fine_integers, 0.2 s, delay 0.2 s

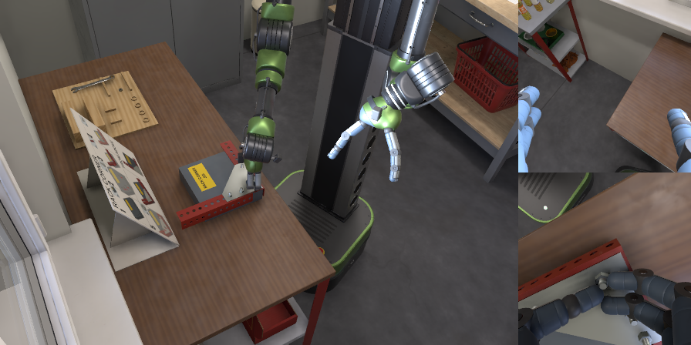R 469 -8 63, 2 0 -100, 69 73 1, 0, tips 0 -10 128, 12 11 131, -12 3 127. L 512 338 434, 62 16 -77, 12 -99 -11, 126, tips 0 75 145, 12 -74 147, -12 -74 147. Base. Camera 1267 601 1229, -54 -39 -74, -63 78 4
46935,-806,6339,11589,29055,113,0,0,-966,12817,1152,1121,13056,-1152,323,12744,51178,33795,43379,-28225,-1211,-10058,12610,0,7518,14543,1152,-7408,14653,-1152,-7408,14653,0,0,0

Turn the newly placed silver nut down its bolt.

46080,-924,6264,25926,17768,15,0,0,-272,12443,1151,414,12752,-1152,367,12782,51165,33789,43395,-28229,-1214,-10061,12610,0,7520,14542,1152,-7410,14652,-1151,-7410,14652,3,10,2
